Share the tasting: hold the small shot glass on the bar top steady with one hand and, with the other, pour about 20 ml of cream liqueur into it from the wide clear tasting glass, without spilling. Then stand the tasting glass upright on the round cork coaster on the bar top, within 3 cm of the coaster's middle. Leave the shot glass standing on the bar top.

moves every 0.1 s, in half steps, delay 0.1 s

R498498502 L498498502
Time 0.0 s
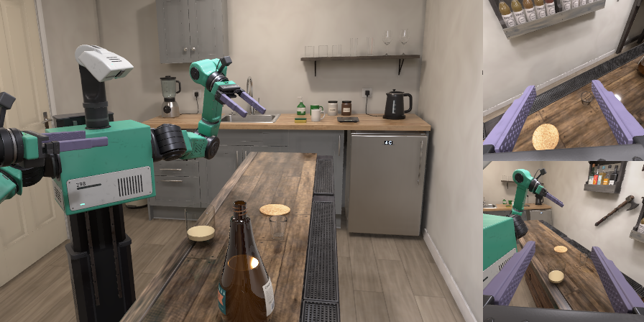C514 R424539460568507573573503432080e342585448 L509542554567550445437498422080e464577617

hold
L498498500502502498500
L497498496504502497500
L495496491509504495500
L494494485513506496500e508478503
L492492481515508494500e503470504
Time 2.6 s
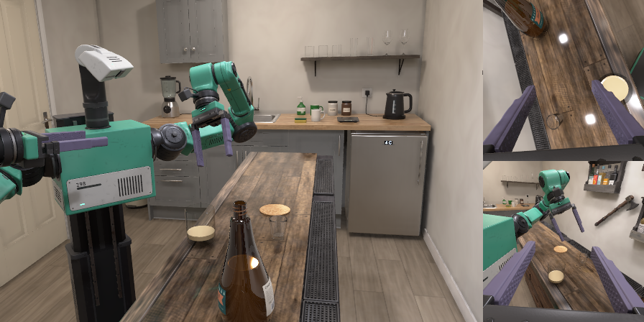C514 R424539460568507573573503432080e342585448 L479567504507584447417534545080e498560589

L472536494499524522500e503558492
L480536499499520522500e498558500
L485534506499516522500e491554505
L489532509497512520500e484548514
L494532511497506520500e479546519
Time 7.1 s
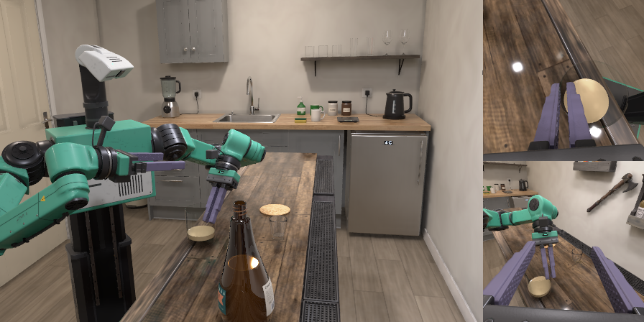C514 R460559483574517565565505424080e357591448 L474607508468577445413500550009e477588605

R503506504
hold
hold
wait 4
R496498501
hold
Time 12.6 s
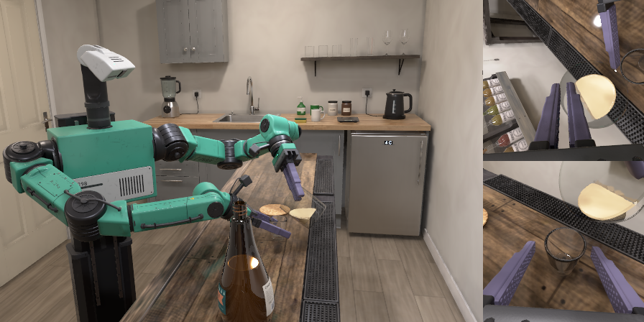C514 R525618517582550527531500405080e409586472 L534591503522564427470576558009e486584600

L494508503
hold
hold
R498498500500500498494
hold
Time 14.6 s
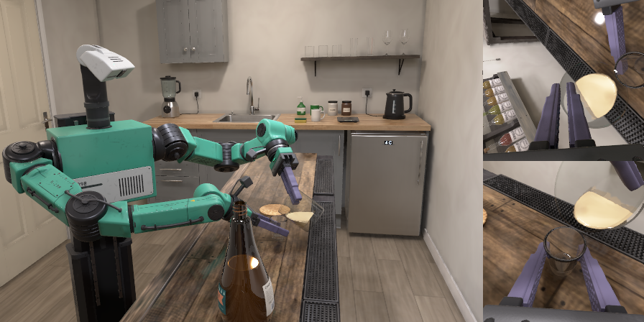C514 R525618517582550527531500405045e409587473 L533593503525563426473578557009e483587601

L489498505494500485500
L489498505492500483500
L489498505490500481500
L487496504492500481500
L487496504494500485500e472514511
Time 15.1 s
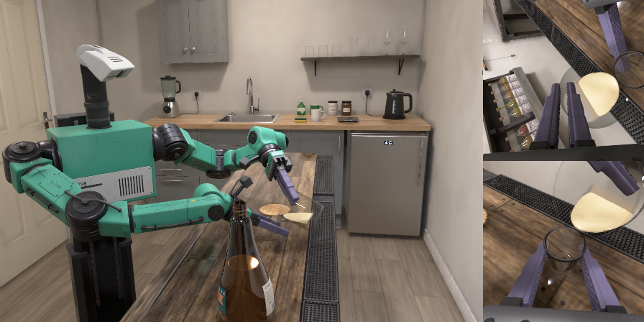C514 R525618517582550527531500405045e409587473 L531593504534553422486585551009e474594604

L492494503495500489500
L494494503495502491500
L494496503497500494500
L494496501499500496500
L496494501499500496500
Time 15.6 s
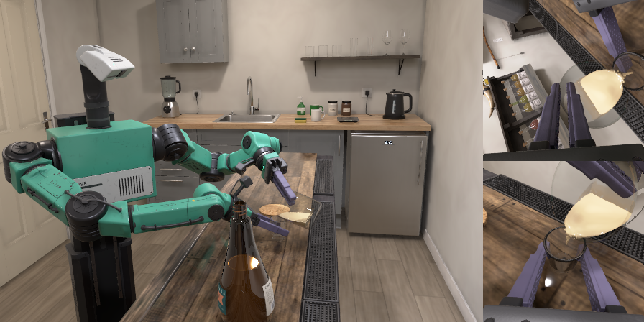C514 R525618517582550527531500405045e409587473 L530593504537548421492587549009e471596605

hold
L496496501
L496496501499500496500
hold
L494496501
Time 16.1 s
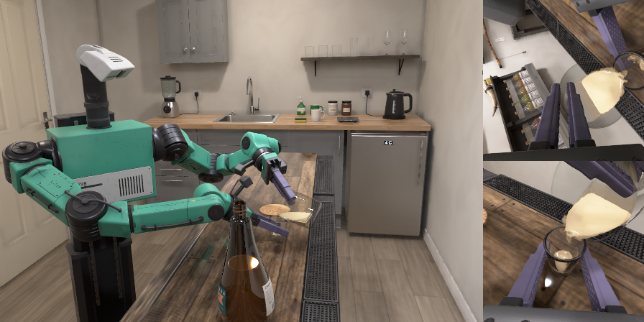C514 R525618517582550527531500405045e409587473 L530593504538546420493588548009e469597605

hold
L496496501499500496500
hold
hold
L496494501
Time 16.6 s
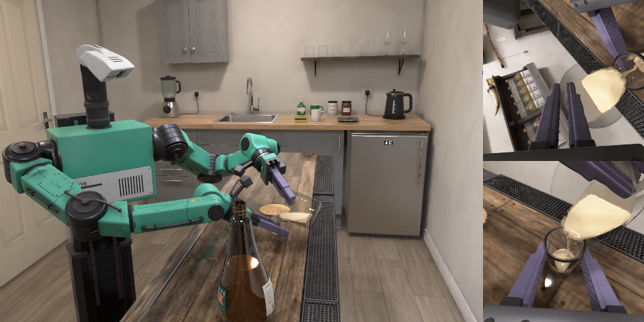C514 R525618517582550527531500405045e409587473 L530593505539545420494588547009e469597605

L496494501499500496500
hold
L494496501
L494496501498500498500
L496496501499500496500
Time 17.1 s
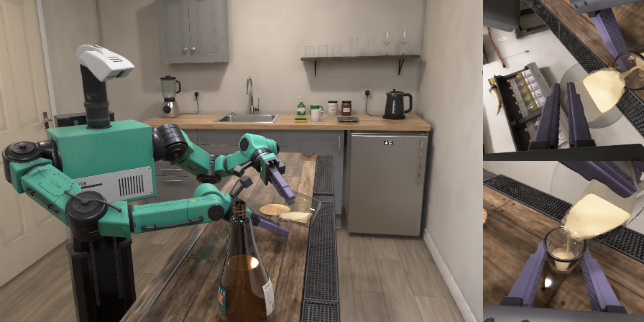C514 R525618517582550527531500405045e409587473 L530593505539544419496589546009e468598605

hold
L496496503
L496496503499500496500
hold
hold
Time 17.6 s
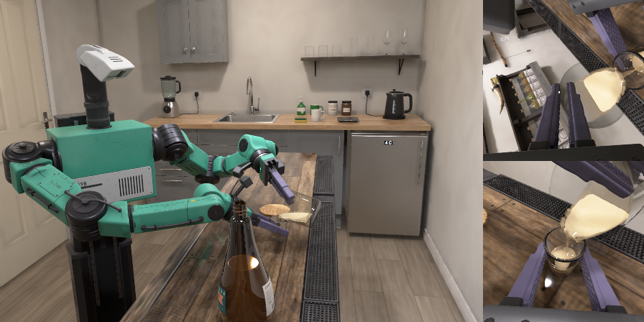C514 R525618517582550527531500405045e409587473 L530593505540543419498589546009e466598605

L494494499498500498500
L494494501499500496500
hold
hold
hold
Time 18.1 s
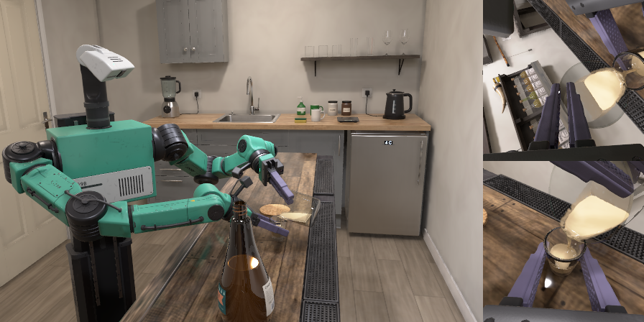C514 R525618517582550527531500405045e409587473 L529592505541542419499589545009e466599605

hold
L496496501498500498500
hold
hold
hold
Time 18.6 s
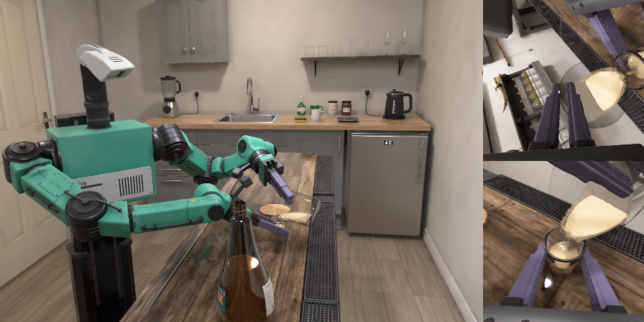C514 R525618517582550527531500405045e409587473 L529592505541541419499589545009e465599605

hold
hold
hold
hold
hold
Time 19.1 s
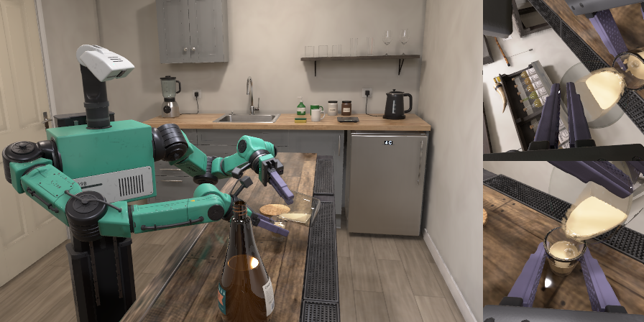C514 R525618517582550527531500405045e409587473 L529592505541541419499589545009e465599605

hold
hold
hold
L500498498503500504500
L504500497506500513500
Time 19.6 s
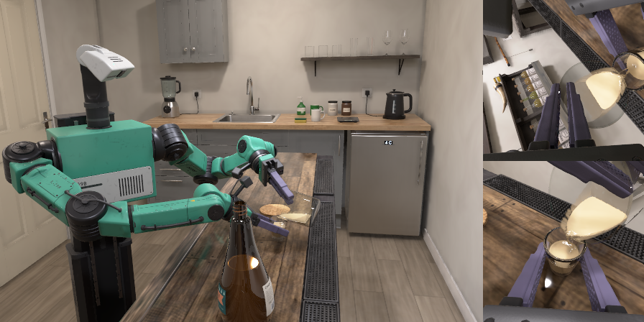C514 R525618517582550527531500405045e409587473 L529593505540543419497589546009e466598605

L509500495509500521500
L511500495513498526500
L513492496513490526500
R496498499500500500535 L513486496511482524500
L514482498507476521500
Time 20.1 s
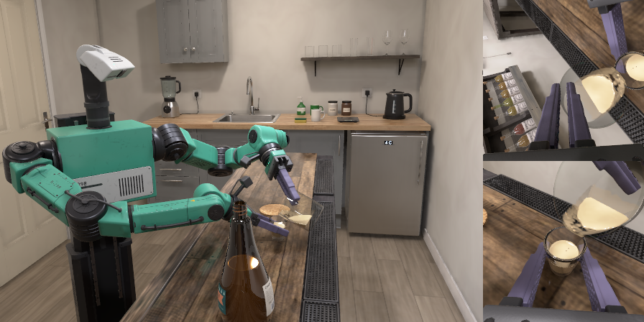C514 R525618517582550527531500405053e409587473 L533593503533560427474580554009e480588603

L514482502506470519500
L513484506504468519500
L511484507502468516500
L511484511502468516500
L510486515502466518500
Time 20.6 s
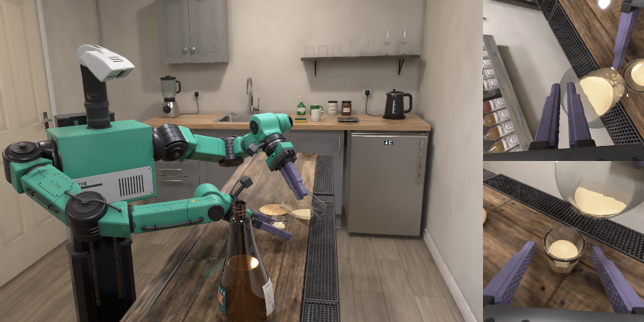C514 R525618517582550527531500405080e409587473 L538589505540570440445570545009e488580599

R488492498 L510488517500466518500
R476482495 L510490519498468518500
R459468489 L507490525495468520500
R444458485 L504490529495468520500
R436452482 L502490531496468518500
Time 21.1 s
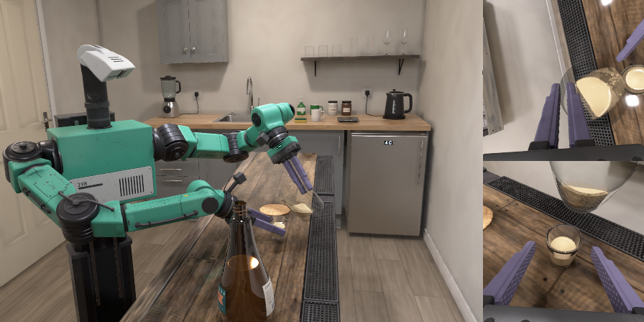C514 R518613514582550527531500405080e404585465 L541588511542577451422558523009e490576598

R438454484 L502492534496466518500
R453464488 L501494538494466517500
R471478494 L501496542492468517500
R484490498 L500498544490468517500
L498498548490468517500e486510512
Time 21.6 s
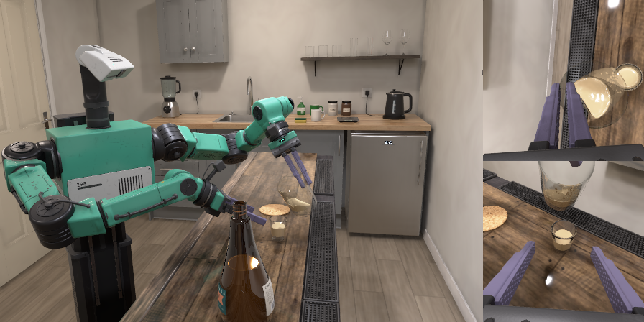C514 R508605511582550527531500405080e397583458 L542587521542581459410544493009e489579599

L494498550488468517500
L489500551488466517500
L489500553486466514500
L489502555486468514500
L487504557486468514500
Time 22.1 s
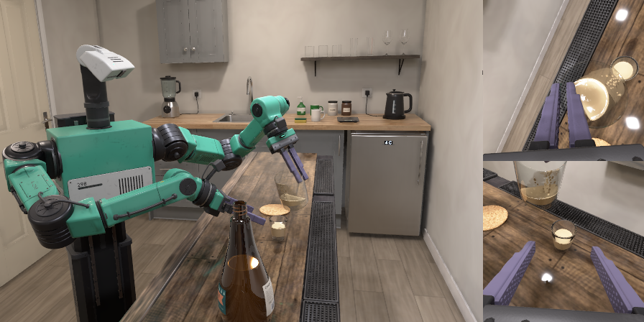C514 R508605511582550527531500405080e397583458 L541588535543582461412528461009e483586602

L484504560484468512500
L482506560485466510500
L480508562485466510500e456526516
L480510562483466510500e449518522
L478510562483466508500e445522517
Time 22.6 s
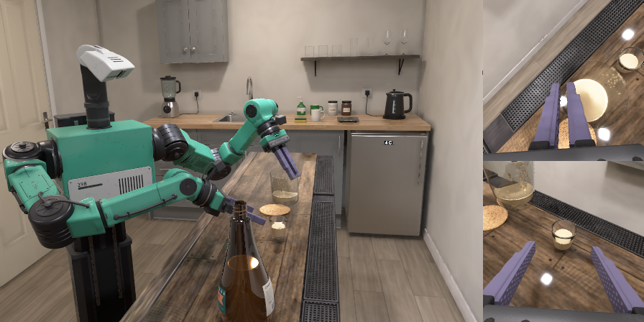C514 R508605511582550527531500405080e397583458 L537591551546581463427511433009e471594606

L478512562483466506500e441518517
L476514561485466504500e435514516
L474516561488466502500e439518504
L474516559490466503500
L477516550494470501500
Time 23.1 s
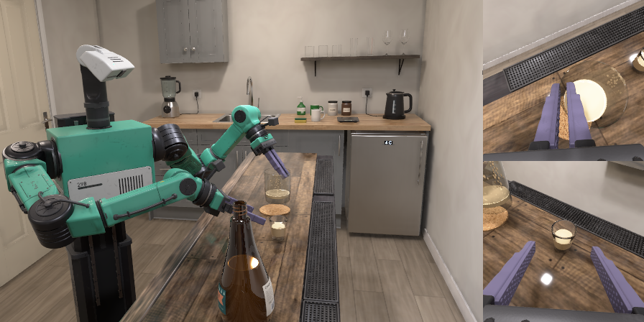C514 R508605511582550527531500405080e397583458 L531596567555578469452499412009e453601608

L480514542498476502500
L486512532500486502500
L491510523
L494506511
L496500503
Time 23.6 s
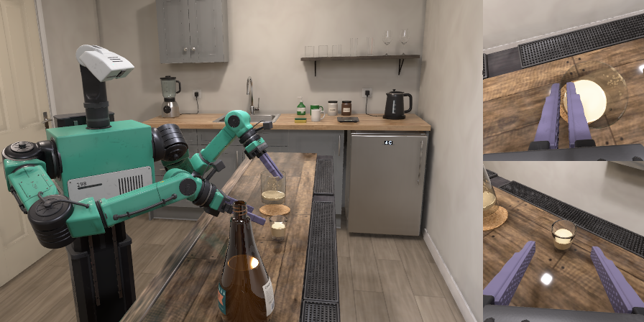C514 R508605511582550527531500405080e397583458 L529600575557578475462498407009e446603607

hold
hold
hold
hold
hold
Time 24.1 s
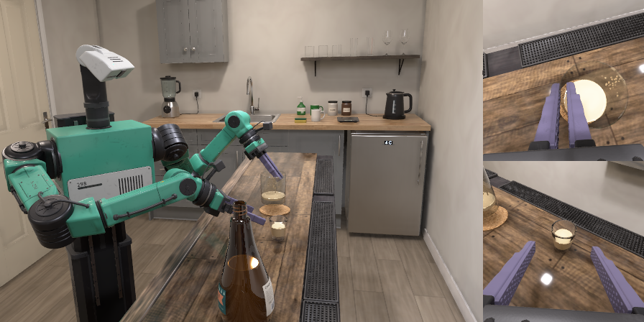C514 R508605511582550527531500405080e397583458 L529600575557578475462498408009e446603607

L498496500
hold
hold
hold
L494502501
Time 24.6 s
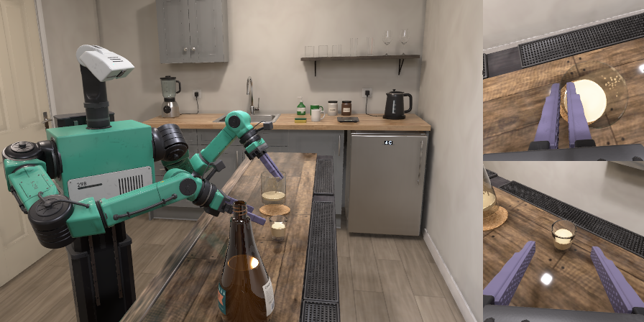C514 R508605511582550527531500405080e397583458 L529600575557578475462498408009e446603607

L494508501
L496516499500500500500
L496520499502500502500
L496516501
L496510501
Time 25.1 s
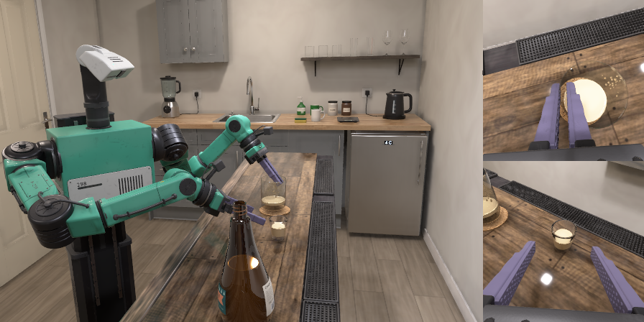C514 R508605511582550527531500405080e397583458 L529605575557579476462499407009e443605606

L496506501
L496504499
L496500499
hold
hold
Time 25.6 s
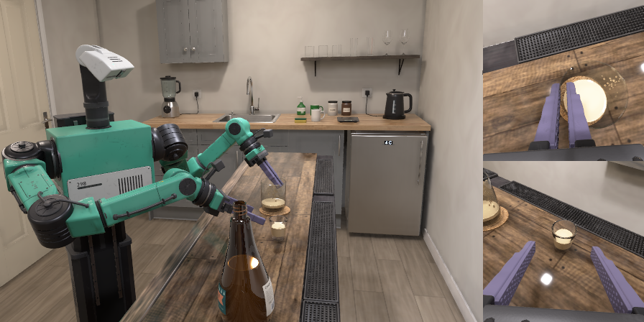C514 R508605511582550527531500405080e397583458 L529606575557578476462499407009e442605605

L498496500500500500500
hold
hold
hold
L496498501500500500532
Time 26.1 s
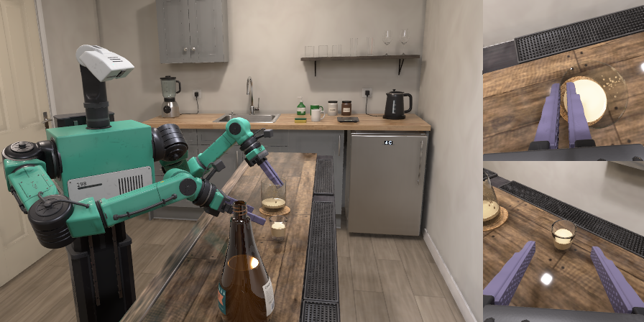C514 R508605511582550527531500405080e397583458 L529606575557579476462499407009e442605606

hold
hold
hold
R498498502
L496494501
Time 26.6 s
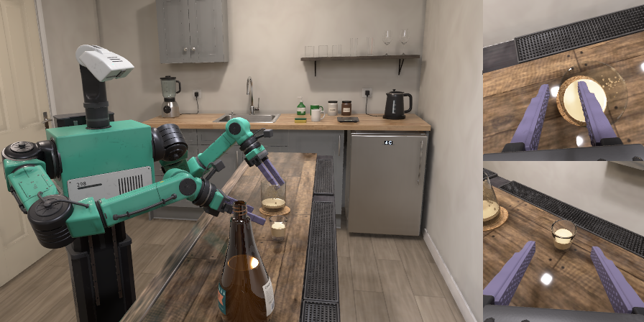C514 R508605511582550527531500405080e397583458 L529606575557579476462499407041e442605606

L492486503
L483470506
L475454509
L466440512
L460432515e502462529
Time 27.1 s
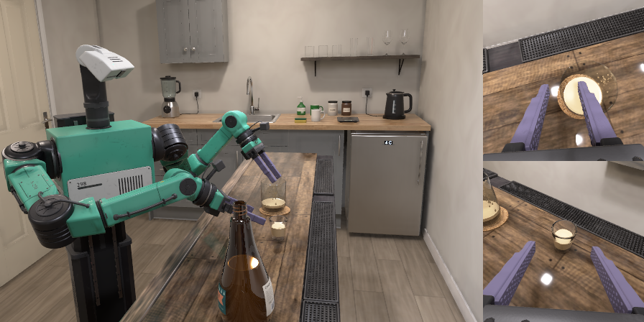C514 R508605511582550527531500405080e397583458 L524597577557578476462499407041e444602608

L457432517e498456532
L459438517
L468454514
L479470507
L487486504
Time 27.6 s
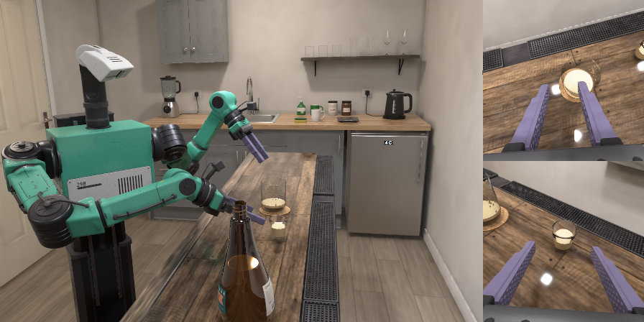C514 R508605511582550527531500405080e397583458 L516583580557579476462499407041e445595613

L494494501
hold
hold
hold
hold
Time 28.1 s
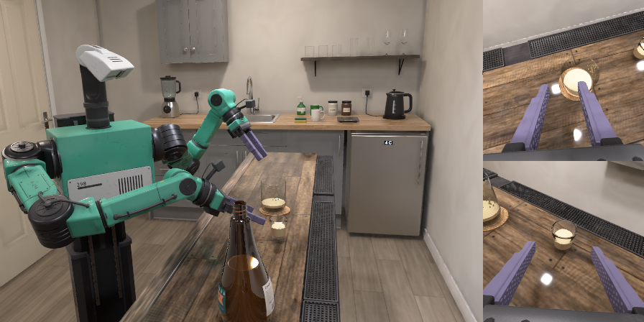C514 R508605511582550527531500405080e397583458 L515583580557579476462499407041e445594613

hold
hold
hold
hold
hold
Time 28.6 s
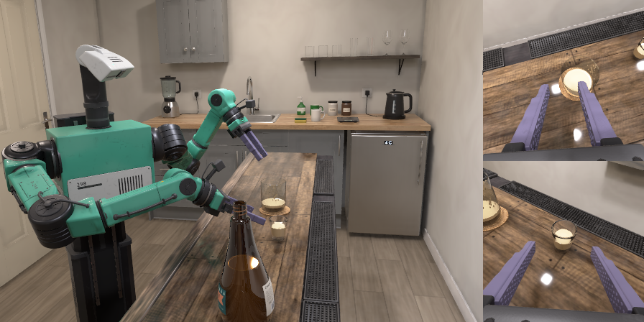C514 R508605511582550527531500405080e397583458 L515583580557579476462499407041e445594613

hold
hold
hold
hold
hold
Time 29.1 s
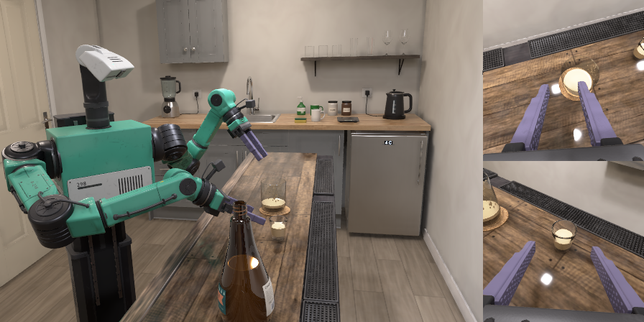C514 R508605511582550527531500405080e397583458 L515583580557579476462499407041e445595613

hold
hold
hold
hold
hold
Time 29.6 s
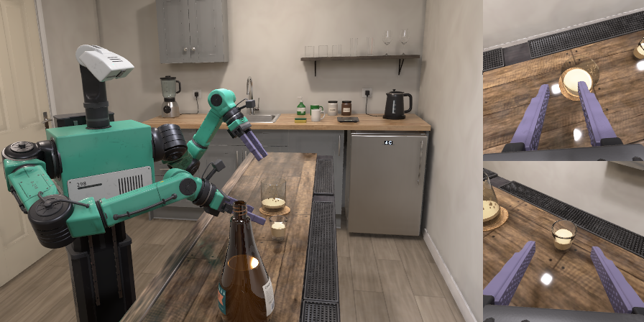C514 R508605511582550527531500405080e397583458 L515583580557579476462499407041e445595613

done
